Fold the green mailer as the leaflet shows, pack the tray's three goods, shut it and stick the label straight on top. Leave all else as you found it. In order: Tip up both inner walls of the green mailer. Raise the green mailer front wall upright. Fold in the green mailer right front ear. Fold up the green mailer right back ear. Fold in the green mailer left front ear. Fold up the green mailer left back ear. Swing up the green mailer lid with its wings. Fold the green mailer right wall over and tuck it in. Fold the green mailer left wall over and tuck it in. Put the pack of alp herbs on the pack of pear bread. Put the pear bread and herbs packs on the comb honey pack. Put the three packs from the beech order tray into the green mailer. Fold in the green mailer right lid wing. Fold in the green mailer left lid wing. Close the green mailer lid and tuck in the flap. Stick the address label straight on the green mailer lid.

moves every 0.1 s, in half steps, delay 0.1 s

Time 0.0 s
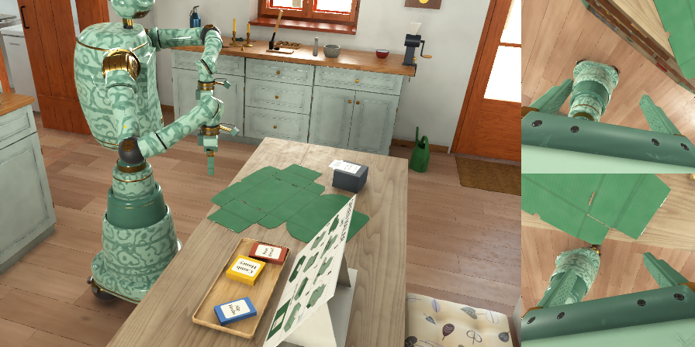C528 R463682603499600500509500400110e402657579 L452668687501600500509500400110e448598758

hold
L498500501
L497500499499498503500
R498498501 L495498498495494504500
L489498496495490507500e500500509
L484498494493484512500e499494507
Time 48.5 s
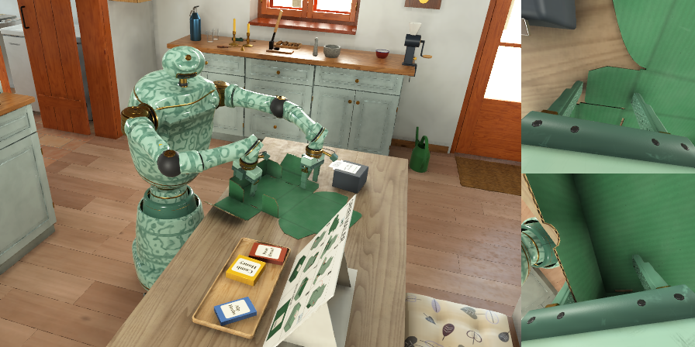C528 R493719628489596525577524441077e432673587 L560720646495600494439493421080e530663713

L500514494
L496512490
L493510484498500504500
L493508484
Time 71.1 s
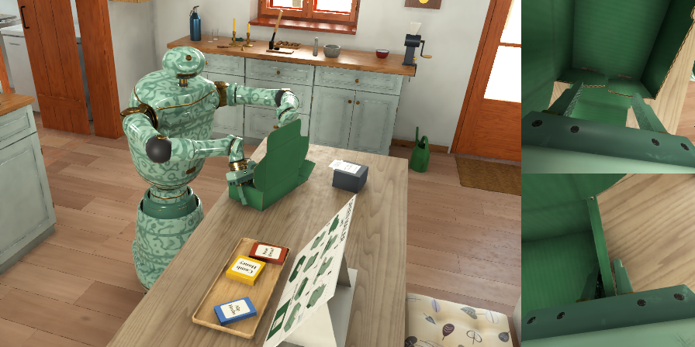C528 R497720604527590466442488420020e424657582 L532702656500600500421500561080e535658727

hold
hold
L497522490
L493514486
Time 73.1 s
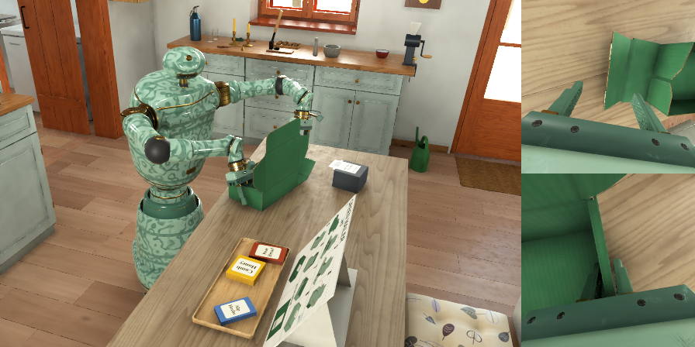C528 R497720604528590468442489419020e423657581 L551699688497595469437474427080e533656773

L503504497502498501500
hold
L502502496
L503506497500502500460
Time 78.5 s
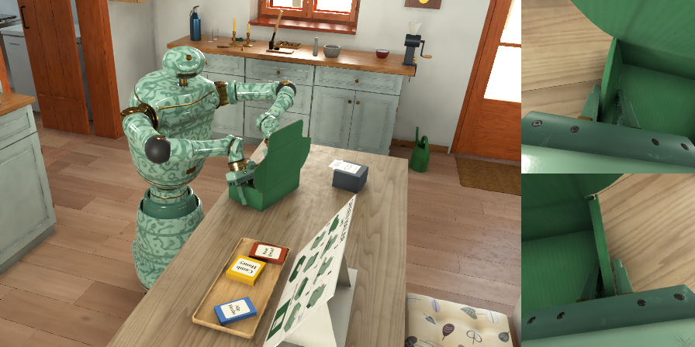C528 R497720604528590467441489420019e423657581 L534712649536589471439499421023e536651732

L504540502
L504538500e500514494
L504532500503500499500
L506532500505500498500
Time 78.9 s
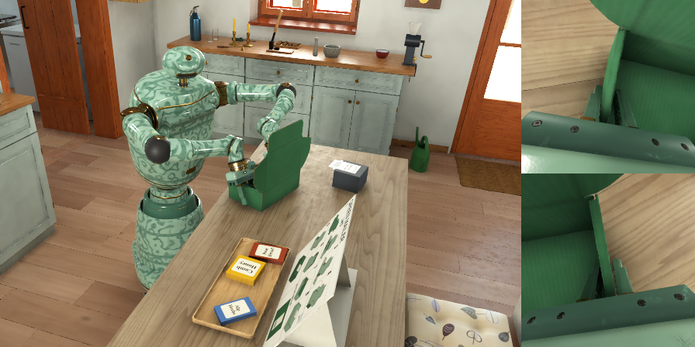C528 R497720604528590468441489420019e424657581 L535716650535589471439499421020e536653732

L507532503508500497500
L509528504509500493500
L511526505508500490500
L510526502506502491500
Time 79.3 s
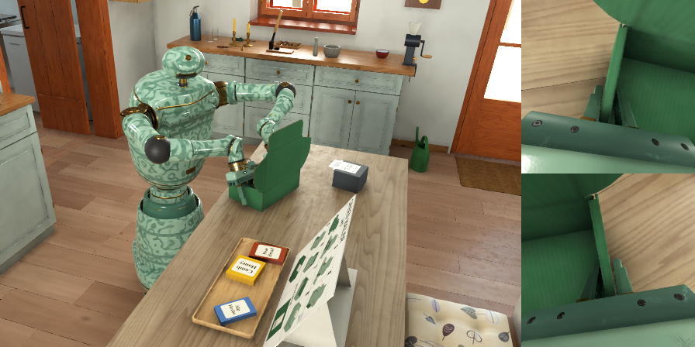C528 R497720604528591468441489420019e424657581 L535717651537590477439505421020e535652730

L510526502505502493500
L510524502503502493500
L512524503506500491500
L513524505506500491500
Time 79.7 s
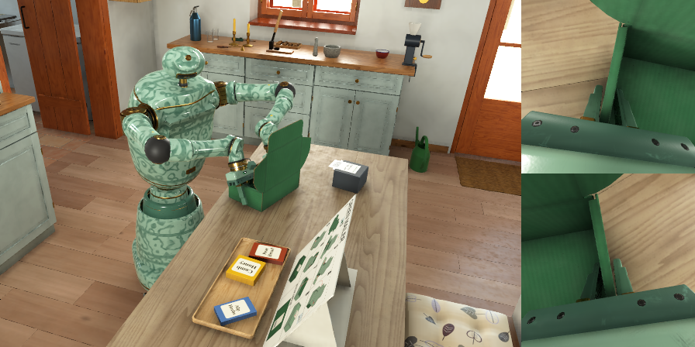C528 R497720604527591468441489420019e424657581 L535718651540590481439510421020e535651728

L513524505506500491500
L513524505506500490500
L513524505506500490500
L515524506506500490500
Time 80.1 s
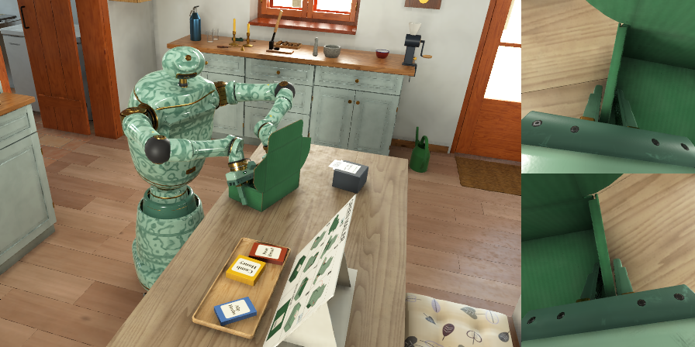C528 R497720604527591468441489420019e424657581 L536717652542589484439515422021e534650727

L514524508506500490500
L514524508506498490500
L514524508506498491500
L514526508506498491506
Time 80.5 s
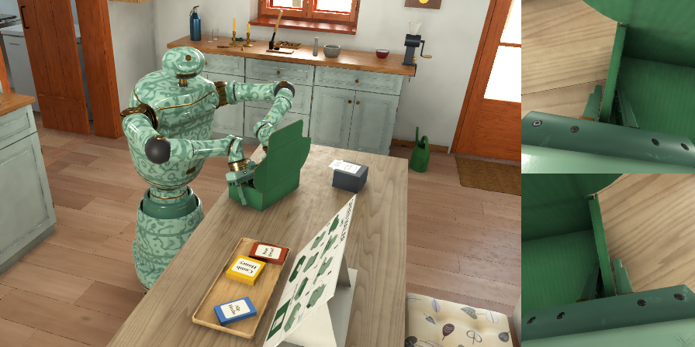C528 R497720604527591468441489420019e424657581 L536718652544588486439519423022e534649725

L514532508502498494500
L513536505499498497500
L511538505496498498500
L510540502494498500500
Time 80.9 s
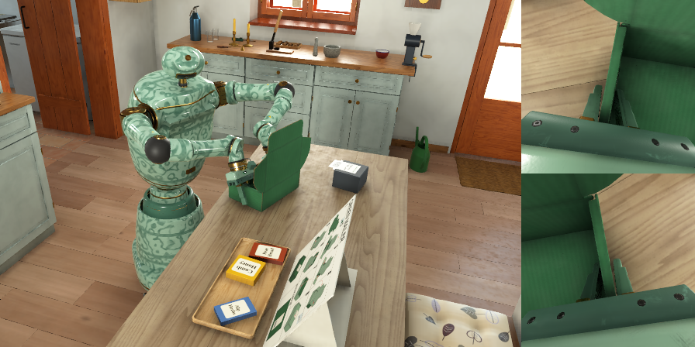C528 R497720604527590467441489420019e424657581 L536718652544589485439518423022e534650726

hold
hold
hold
hold
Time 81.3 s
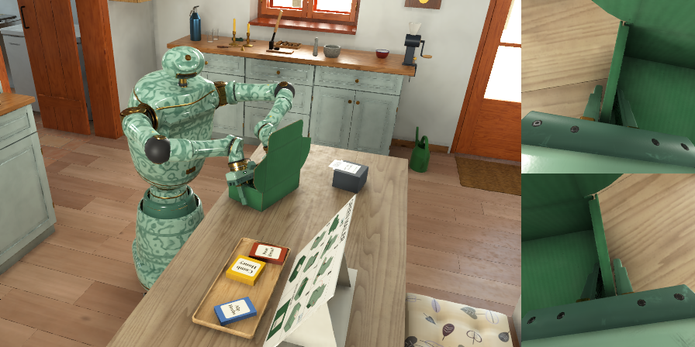C528 R497720604527591468441489420019e424657581 L536718652542589484440515422021e534650726

hold
hold
hold
hold
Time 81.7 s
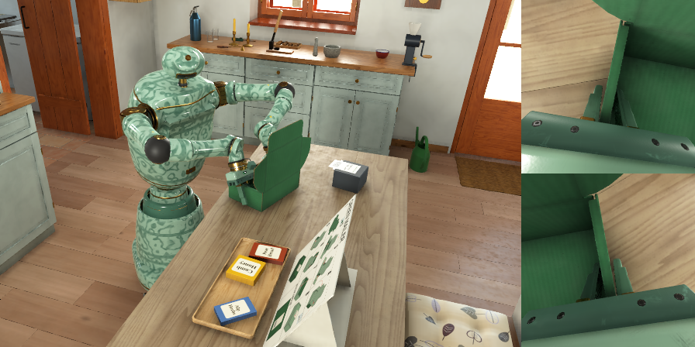C528 R497720604527591468441489420019e424657581 L536718652542589484440515422020e534650726

hold
hold
R504516491492500493531 L508516497494502498530
R506494491495502491500 L503496493491502501500
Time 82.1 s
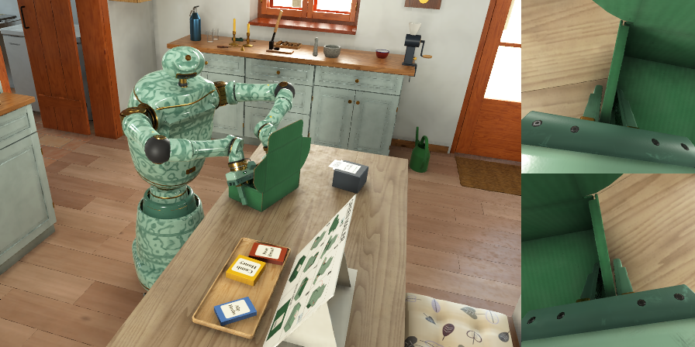C528 R497720604527591468441489420019e424657581 L536718652542589484440515422020e534650726

R508474497502502486500 L503474488483502504500
R509458504509500484500 L496456488482502508500
R497444512514500493500 L488442497490500513500
R488438513517500505500 L485438509501500518500
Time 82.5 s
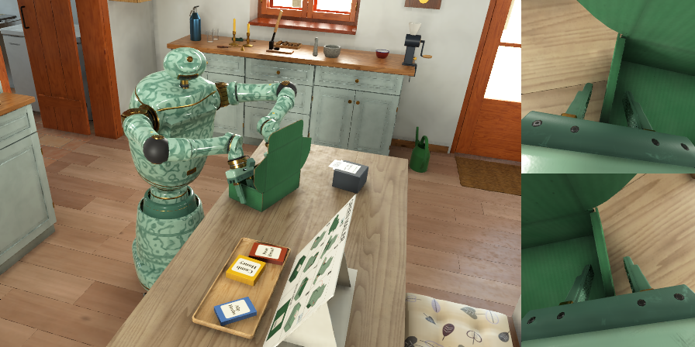C528 R498715604532590470440495420050e421655580 L536713650537590477439505421050e535649731

R480434513518500514500 L485434516509500521500
R475432514518500518500 L483432521513500522500
R471438512515500517500 L481438525511500520500
R467452508512500513500 L483452532511498515500
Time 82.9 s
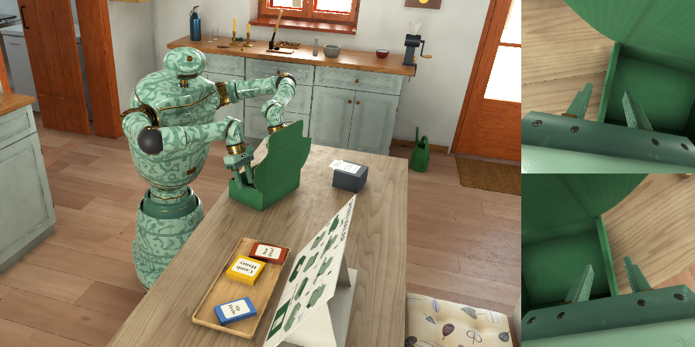C528 R495701606525595482440501420050e418646580 L532699653524595481438499421050e534641734

R444464501509500515500 L482464560512498513500
R413470495511500515500 L480472591512500513500
R388478489509500515500 L479484617512500513500
R375488484509500515500 L479492627510498513500
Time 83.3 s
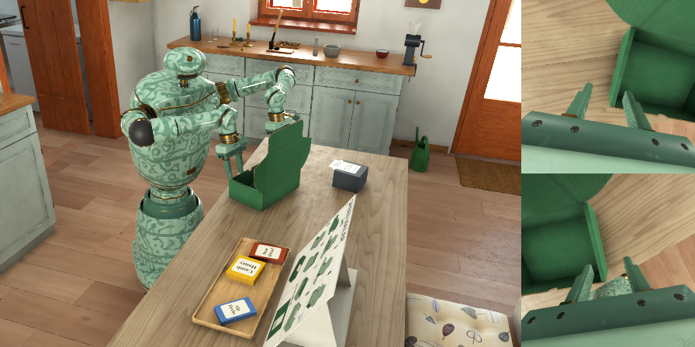C528 R483692607516598489440501420050e410640578 L529690666514598488439499421050e533635744

R371494482509500515500 L480498630510498513500
R369494482510500513500 L480498634510498513500
R373494483508498512500 L480496630511500511500
R382494482507498514500 L481496622511500511500
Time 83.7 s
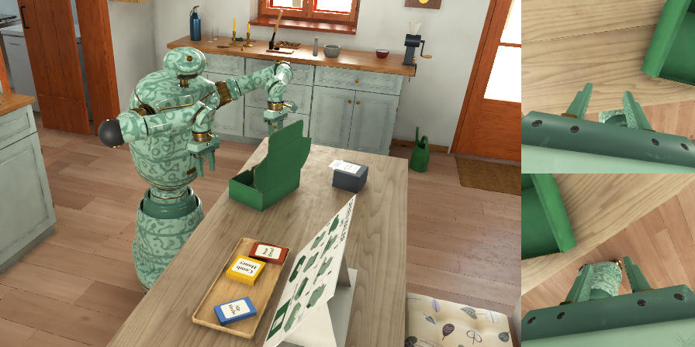C528 R456689603508600496440502420050e386640575 L524689693506600493440498420050e530637768

R405496485506500513500 L484498597511500511500
R428498490504500510500 L490500573
R461500495 L494500541505498504500
hold
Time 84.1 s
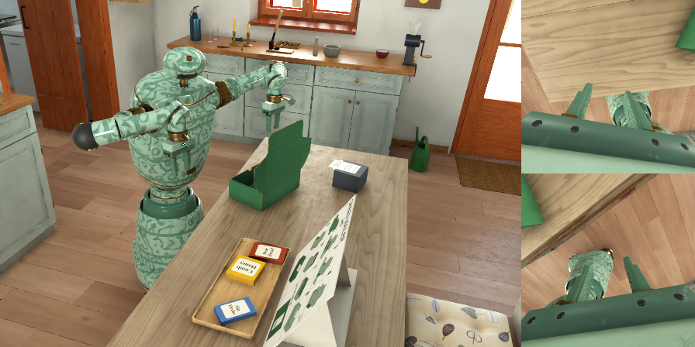C528 R436688600502600500440501420050e367645576 L521688714500600498439498420050e524642786

L499502502504500502500
hold
hold
hold
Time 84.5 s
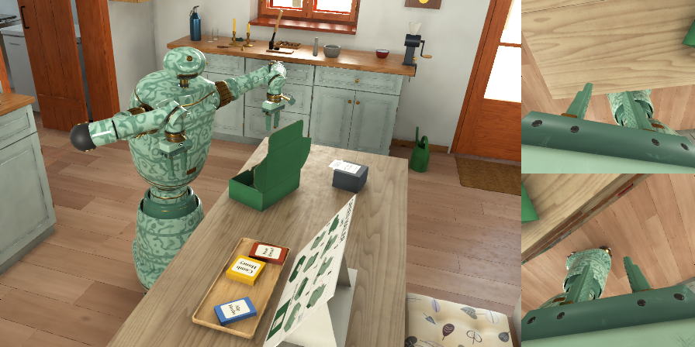C528 R434688600501600500440501420050e366645576 L521688715499600499440499420050e524643787

R497500501 L499500502
R496498500 L498498506
R495496502 L495496507
hold
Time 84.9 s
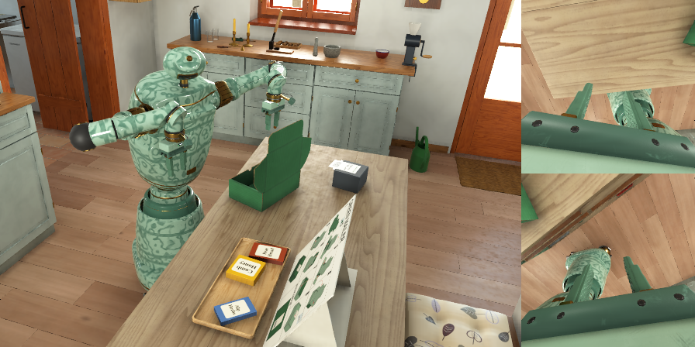C528 R434688600500600500440501420050e366645576 L521688716499600500440499420050e523643788

hold
hold
B501499500
B503495502
B506489505
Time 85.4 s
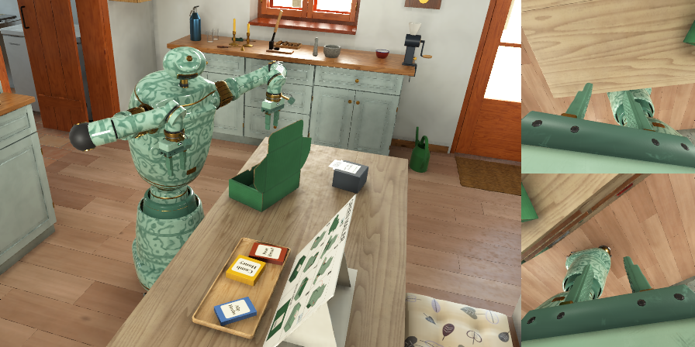C528 R433687600500600500440501420050e366645576 L521687716499600499440499420050e523643788

B510483507
B514476510
B517471512
B520467514
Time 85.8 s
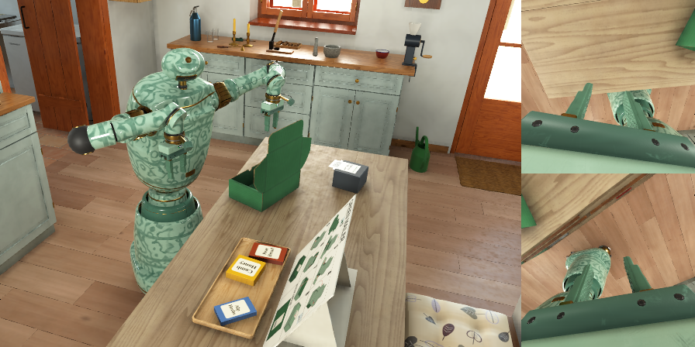C528 R435687593500600500442500418050e368645568 L520687711499600499442499419050e521643782

B523462516
B525459517
B526457518
R500500500 B527455519
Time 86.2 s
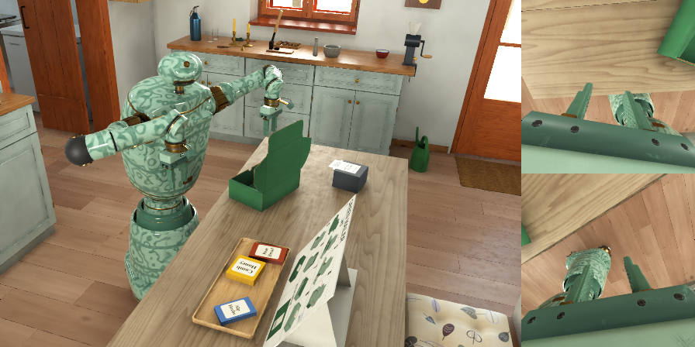C528 R439687576500600500446501416050e373645548 L518687698499600499445499416050e516643770

B528454519
B527455518
B526457518
B525459517
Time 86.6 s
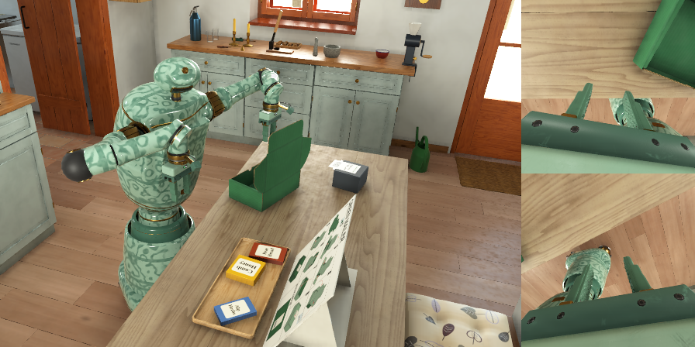C528 R445688556500600500451501413050e380645524 L517688682499600499450499413050e511643754

B524461516
B521466514
B518470512
B514475510
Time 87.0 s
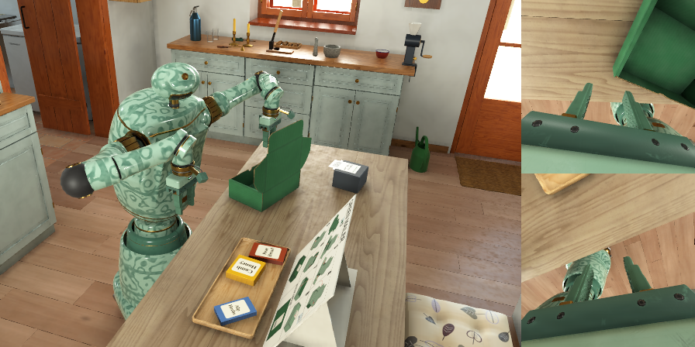C528 R450688539500600501455501411050e388645505 L517687668499600500454499411050e507643740

B511481508
B508487506
L501500503
hold
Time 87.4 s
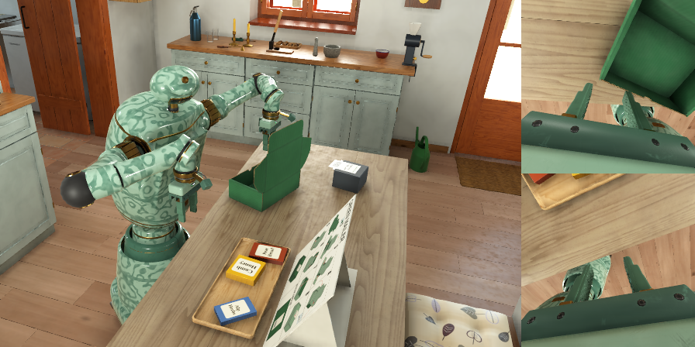C528 R454688531500600501457501410050e392645494 L517687661499600500457499410050e505643733

hold
hold
hold
hold
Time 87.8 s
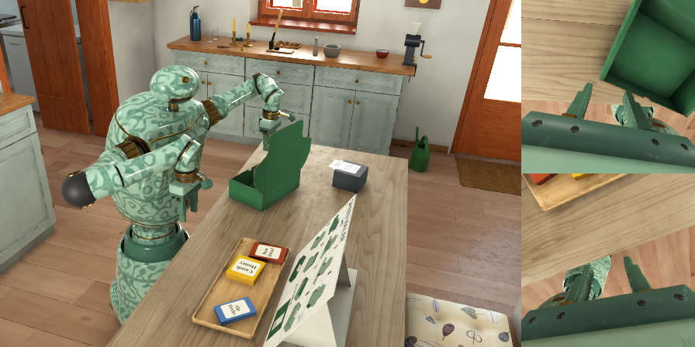C528 R454687531500600500457501410050e392645494 L517687661499600499457499410050e505643732

hold
R514506475500490500532
R531512449500480500500
R545518427500472500500
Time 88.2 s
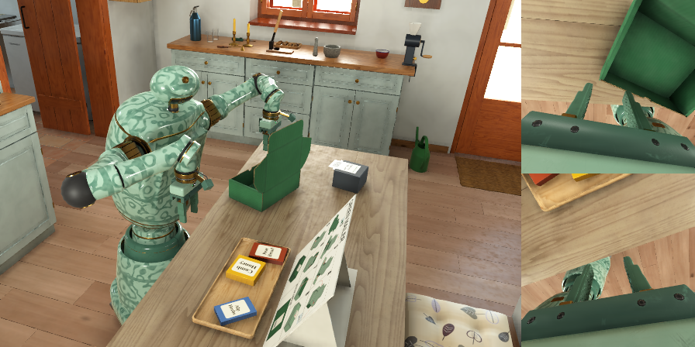C528 R455688529500600500460501408054e392645494 L517687662499600499457499410050e505643732

R554520414498466499500
R557522406498462499500
R559522402498462499500
R562522402498462499500
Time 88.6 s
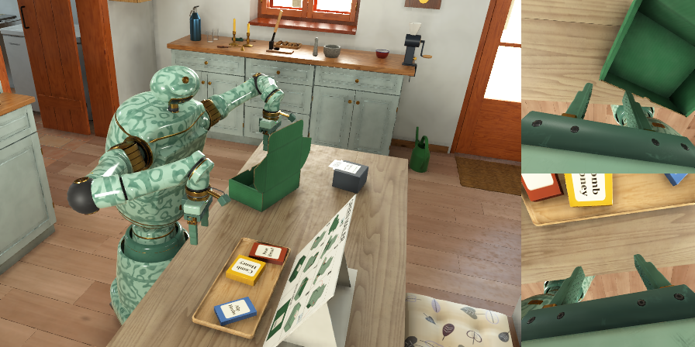C528 R466692512500600501482501402082e396649493 L517688662499600499457499410050e505643732

R561524404497462498500
R559524402497462498500
R559522402497462498500
R560520405497462498500
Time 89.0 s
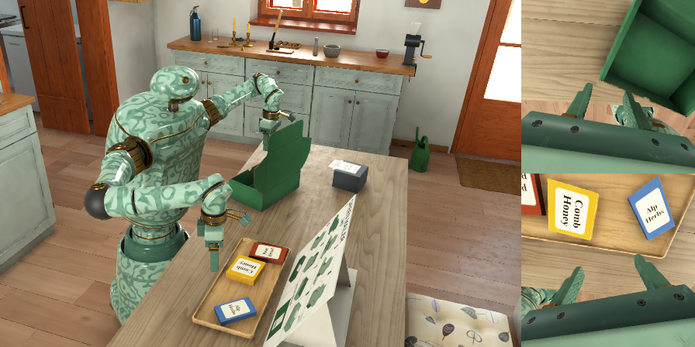C528 R479698490499600501510501401082e407653493 L517688662499600499457499410050e505643732

R558520409497464498500
R548518424497470498500
R536514442497476498500
R521506468
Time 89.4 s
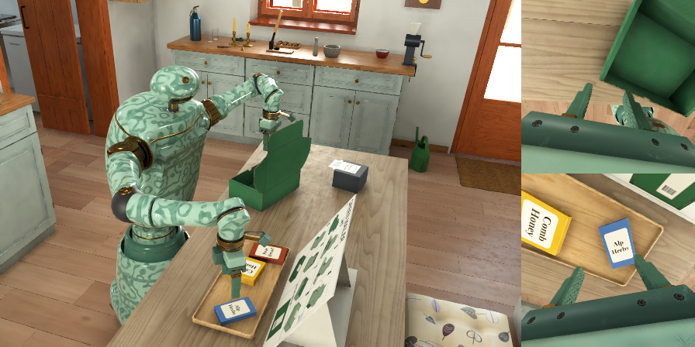C528 R490702472500600501535501406082e423656496 L517688661499600499457499410050e505643732

R508502488
hold
hold
hold
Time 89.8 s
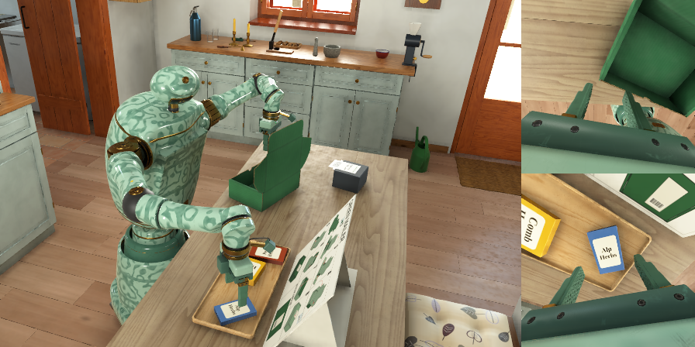C528 R493703467500600500541500409082e428657498 L517688661499600499457499410050e505643732

hold
R500498500
R500496500
hold
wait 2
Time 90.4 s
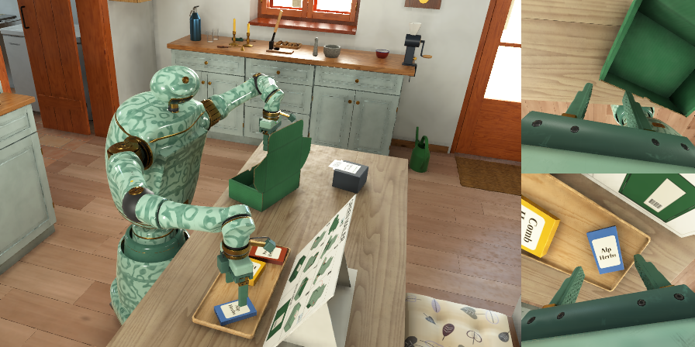C528 R493703467500600500540500409082e428657498 L517688661499600499457499410050e505643732

R508502524500506500460
R518504550500514500460
R524506576500522500460
R531506592500526500460e508488503
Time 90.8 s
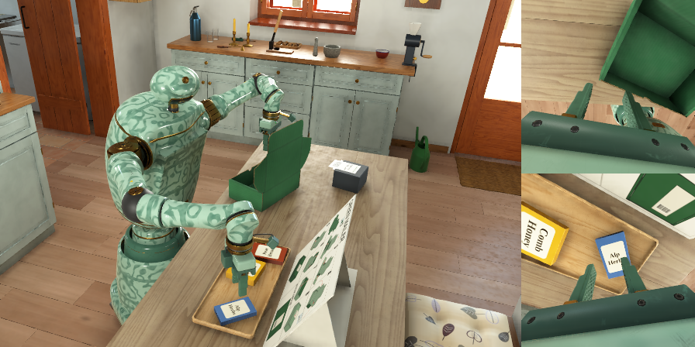C528 R496704474500600500534500406029e427657498 L517688661499600499457499410050e505643732

R535508604502530501475
R536510610502532501500
R537510611502532501500
R537510611501532498500
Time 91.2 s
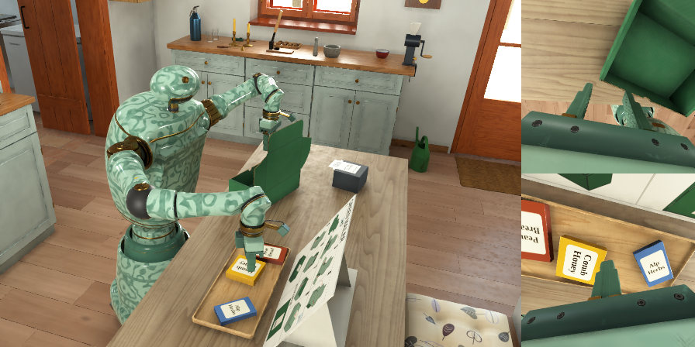C528 R504706496500600499512499401000e430655499 L517688661499600499457499410050e505643732

R536510610501532498500
R537510611502532501500
R536512605502530501500
R531518595501528498500
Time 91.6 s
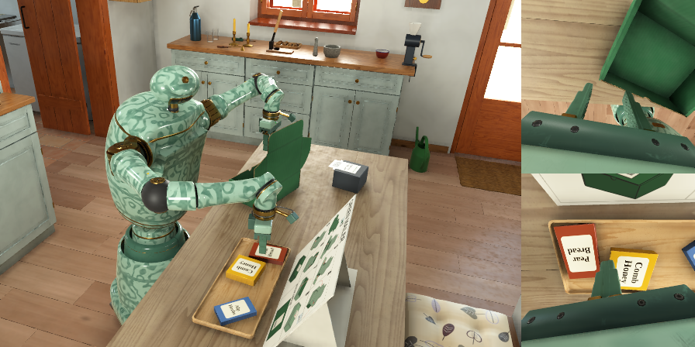C528 R512708520499600500488500401000e439653504 L517688661499600499457499410050e505643732

R520530561501518498500
R509542527500508500500
R502536508
R500520500
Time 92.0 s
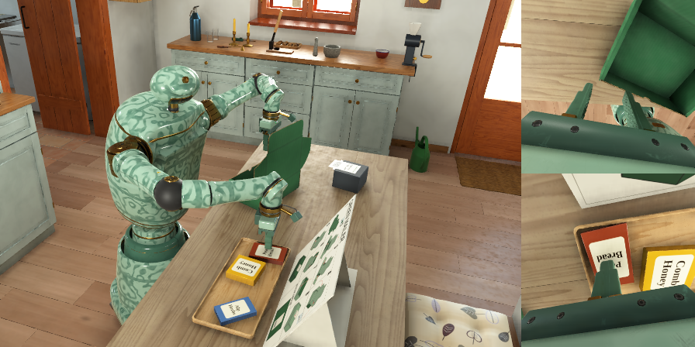C528 R516716531499600499477499403000e447655509 L517688661499600499457499410050e505643732

R498506496501500498500
R496500488
R494500480
R493500474
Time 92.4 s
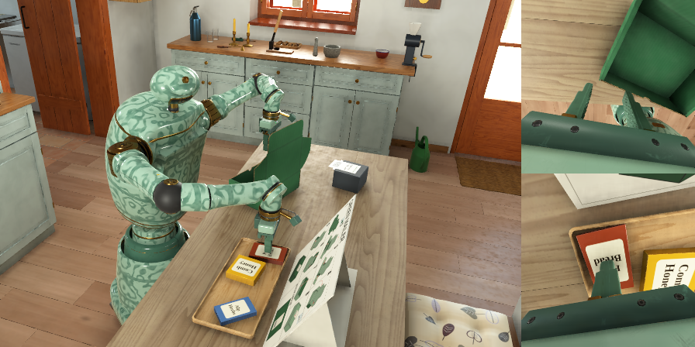C528 R515717529500600500477500403000e446656509 L517688662499600499457499410050e505643732

R491498473
R491498473
R494500477
R497500486
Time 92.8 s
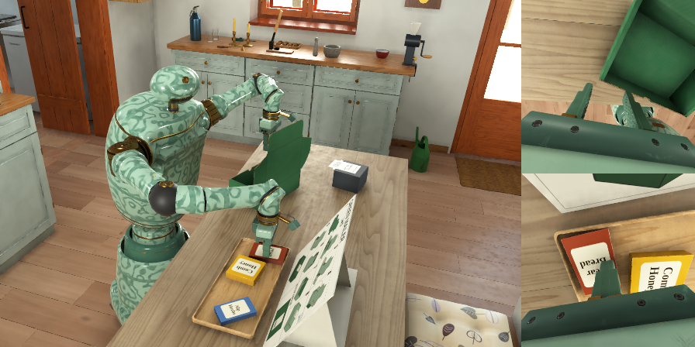C528 R514717523500600500477500403000e443657507 L517688662499600499457499410050e505643732

R498498499
R501498510
R502498518
R505500522
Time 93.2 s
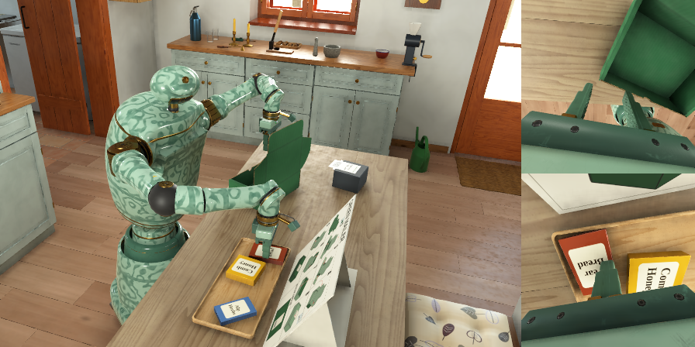C528 R514717524500600500477500403000e443657506 L517688661499600499457499410050e505643732

R504500519
R503498514
R500490507
R498478503
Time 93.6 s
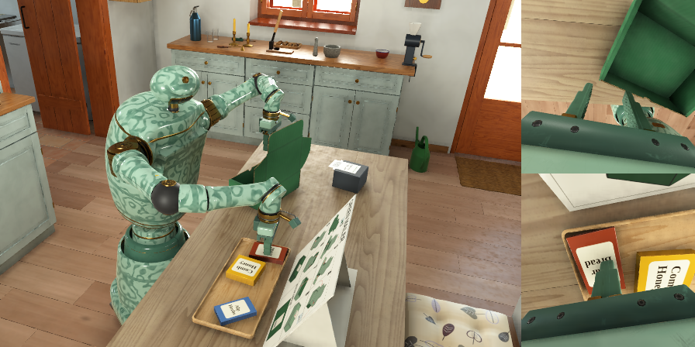C528 R515717527500600500477500403000e445657508 L517688661499600499457499410050e505643732

R499454502
R500436500
R500454500
hold
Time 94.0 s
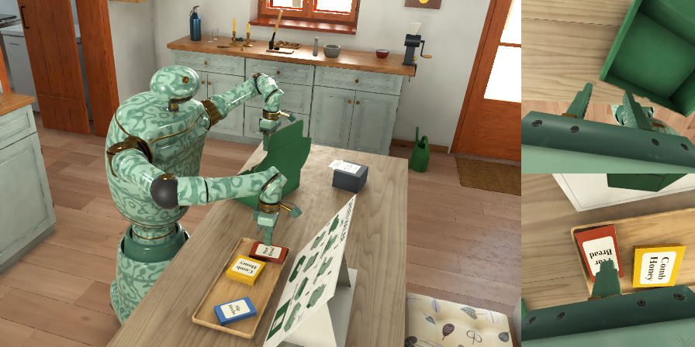C528 R515707527500600500477500403000e445652508 L517688662499600499457499410050e505643732

R498498499
hold
hold
hold
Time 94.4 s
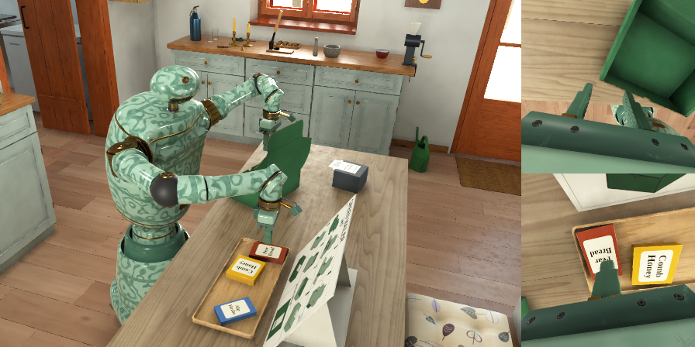C528 R515707527500600500477500403000e444651508 L517688661499600499457499410050e505643732

R503514514
R508532524
R507542522
R502544511
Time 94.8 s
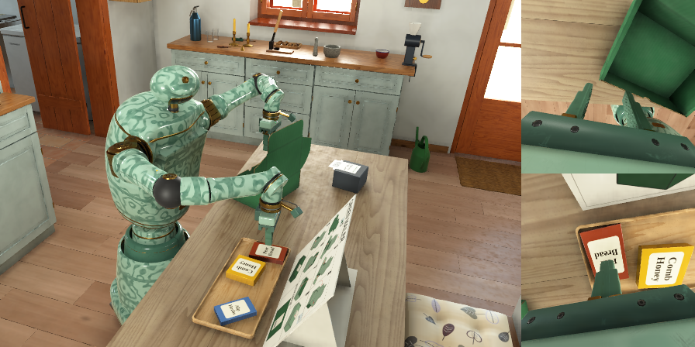C528 R516711530500600500477500403000e446653509 L517688662499600499457499410050e505643732

R499534504
R499520502
R499508497
R497502493
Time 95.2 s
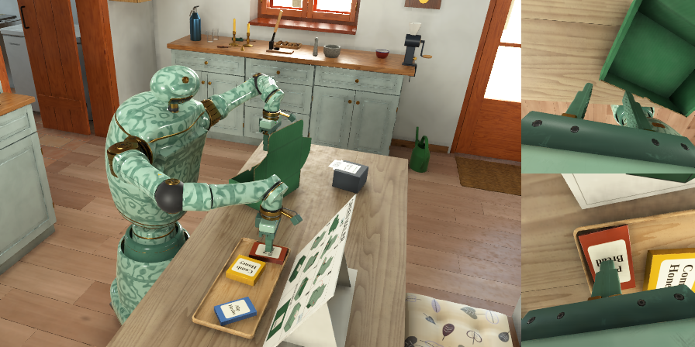C528 R516718531500600500477500403000e447657509 L517688661499600499457499410050e505643732

R495502485
R493502478
R493502474
R493502474
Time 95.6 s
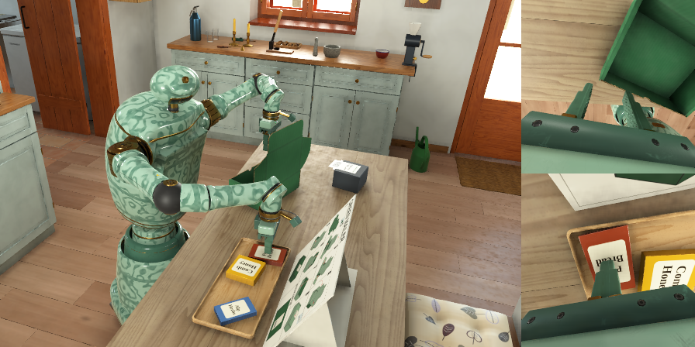C528 R515717528500600500477500403000e446657508 L517688662499600499457499410050e505643732

R493502474
R494502477
R495502482
R496502488
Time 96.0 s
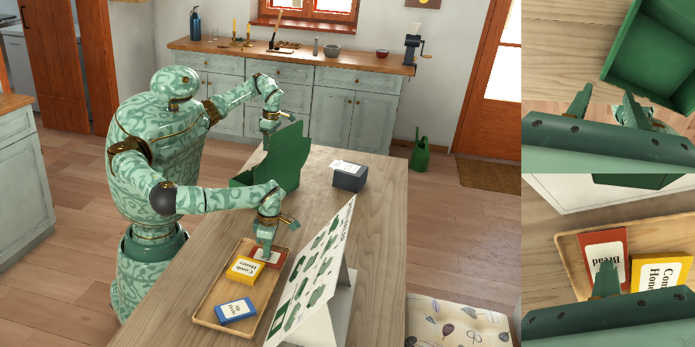C528 R514717523500600500477500403000e444657507 L517688662499600499457499410050e505643732

R498502499
R500502507
R503502517
R505502525
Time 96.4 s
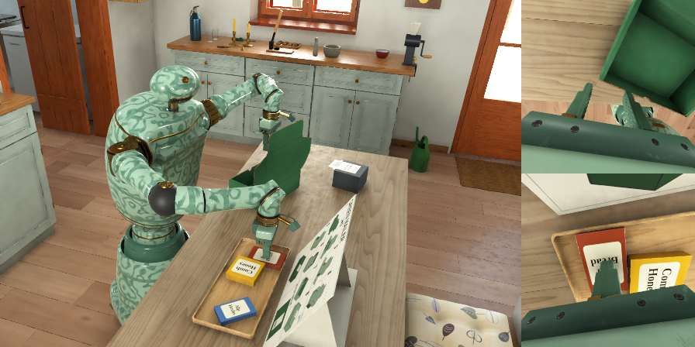C528 R514717523500600500477500403000e443657507 L517688661499600499457499410050e505643732

R505502522
R503500514
R501494510
R501482506
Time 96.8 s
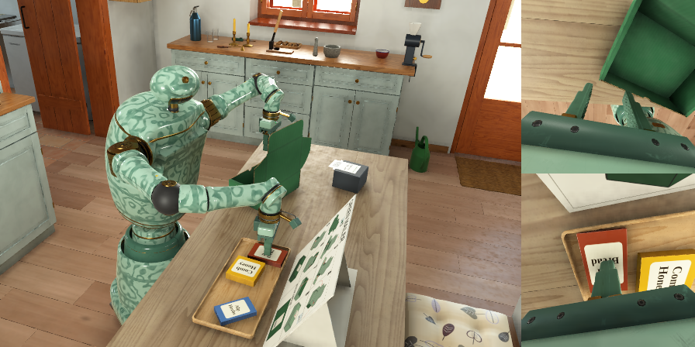C528 R515717527500600500477500403000e445657508 L517688661499600499457499410050e505643732

R501454503
R499436502
R497452501
hold
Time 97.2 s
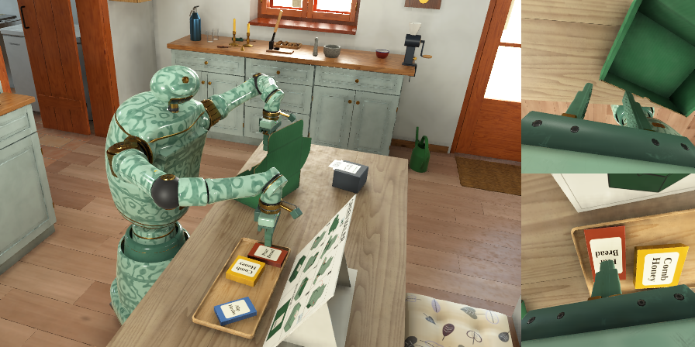C528 R515708527500600500477500403000e445653508 L517687662499600499457499410050e505643732

R500498500
hold
R499502502500502500500
R499516504500514500500
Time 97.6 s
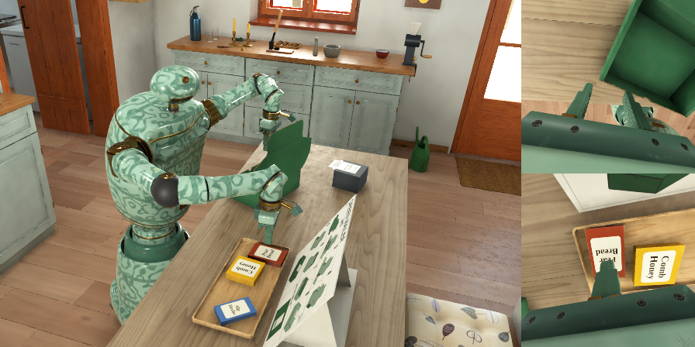C528 R515707527500600500477500403000e445652508 L517688662499600499457499410050e505643732

R502534508500526500500
R501542506500520500500e508510503
R501540503500508500500
R500528500
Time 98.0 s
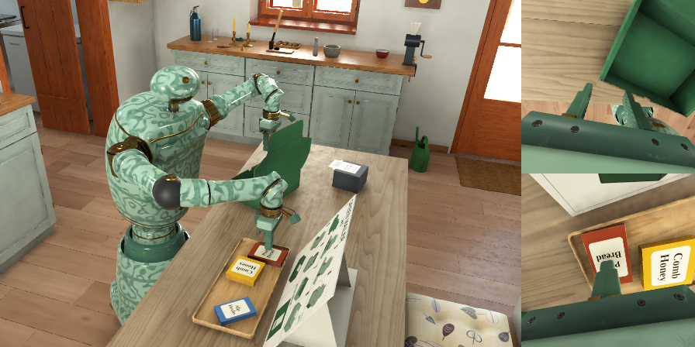C528 R516715528500600500464500407000e446653509 L517688662499600499457499410050e505643732

R498516499
R498506496
R496504492
R491504485
